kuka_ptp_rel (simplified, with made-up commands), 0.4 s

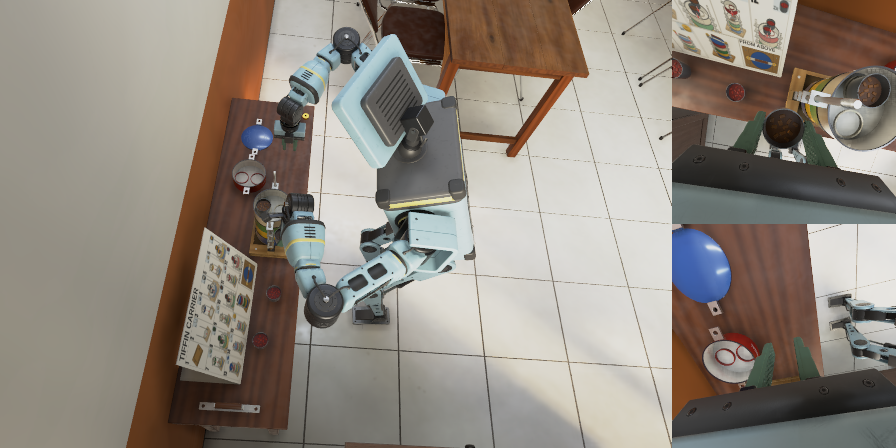R joints 127 49 -115 111 93 -73 -31, 467 -250 149, 0 0 -100, -100 0 0, 28. L joints 118 44 -91 123 79 -87 -100, 456 164 221, 26 1 -97, 0 -100 -1, 51. Torso joints 431. Base. Camera 383 841 1586, -7 -47 -88, -99 -4 10

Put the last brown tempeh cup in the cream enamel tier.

R: PTP_REL {A1 -0.19, A2 -0.09, A3 -0.07, A4 -0.11, A5 -0.06, A6 0.11, A7 -0.01}
L: PTP_REL {A1 2.18, A2 -15.21, A3 2.52, A4 -9.37, A5 2.98, A6 -3.34, A7 5.42}
L: GRIP(46.4)
SET_torso({t1 0.9})
